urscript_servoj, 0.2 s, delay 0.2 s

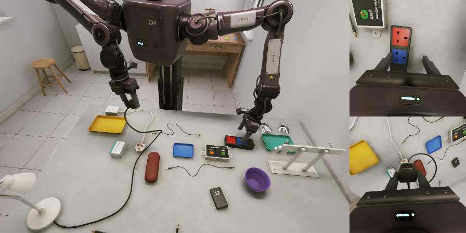R joints 121 11 -117 111 -48 20 12, 391 58 275, -1 21 -98, 0 98 21, 49. L joints 46 114 -110 102 -23 16 5, 138 558 58, 11 -16 -98, -95 -29 -6, 84. Torso joints 822. Base. Camera 819 464 745, -65 -30 -70, -43 90 1
servoj([2.1191, 0.1947, -2.0357, 1.9321, -0.8311, 0.3511, 0.2166]) # right
rq_move(142) # right
servoj([0.8092, 1.9888, -1.9281, 1.7771, -0.3975, 0.2773, 0.0919]) # left
rq_move(61) # left
set_torso([0.822])
set_base([0.000, 0.000, 0.0000])

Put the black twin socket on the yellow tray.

servoj([2.1189, 0.1949, -2.0361, 1.9325, -0.8307, 0.3491, 0.2175]) # right
rq_move(164) # right
servoj([0.7667, 1.8624, -1.8106, 1.5325, -0.5556, 0.4370, 0.0307]) # left
set_base([0.000, 0.000, 0.0004])
